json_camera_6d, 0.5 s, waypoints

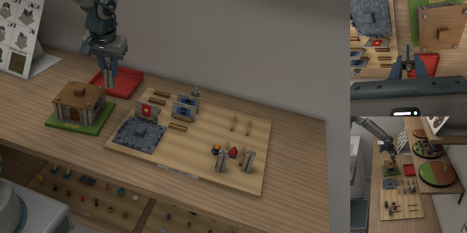R -193 -133 934, -4 63 78, -97 -21 12, 23. Camera 685, 9 -77 -63
{"arm": {"position": [-0.193, -0.133, 0.934], "rotation": [-0.238, 0.751, -0.616, -0.970, -0.211, 0.118], "gripper": 0.023}}

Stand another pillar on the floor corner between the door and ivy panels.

{"arm": {"position": [-0.310, -0.126, 0.911], "rotation": [-0.223, 0.750, -0.622, -0.973, -0.206, 0.101], "gripper": 0.000}}
